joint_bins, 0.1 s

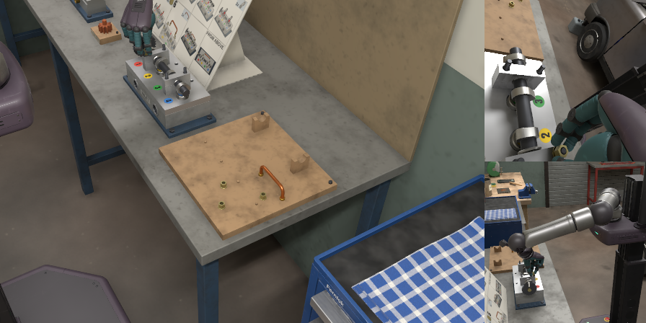R joints -61 83 -68 70 46 94 128, 505 176 119, 1 0 -100, -64 -77 0, 9, tips 13 32 124, 24 55 125, 6 58 125, -10 43 56, -22 42 51. Torso joints 854. Base. Camera -12 -1066 971, 41 60 -69, 84 -53 3

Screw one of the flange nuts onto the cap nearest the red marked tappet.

128 128 128 128 128 128 128 54 129 127 128 128 130 128 128 130 128 128 127 130 128 129 130 128 128 128 128
